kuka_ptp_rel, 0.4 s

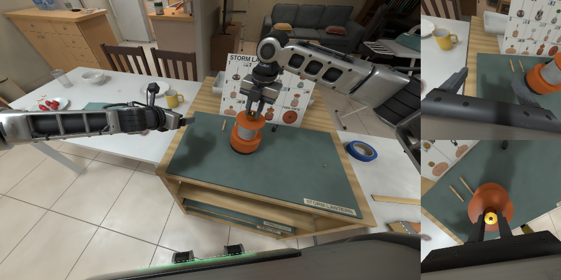R joints 79 41 -76 91 81 -97 -90, 491 -201 995, 0 0 -100, -66 -75 0, 26. L joints 82 42 -105 109 22 -38 -108, 537 63 969, 69 -45 -57, -54 -84 0, 97. Torso joints 460. Base. Head -6 51. Camera 116 -8 1327, 63 -7 -78, -11 -99 0

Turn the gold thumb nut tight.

R: PTP_REL {A1 -0.90, A2 -0.27, A3 1.17, A4 -0.16, A5 -0.73, A6 -0.71, A7 46.25}
R: GRIP(0.0)
L: PTP_REL {A1 0.05, A2 -0.01, A3 -0.01, A4 0.00, A5 0.08, A6 -0.01, A7 -0.03}
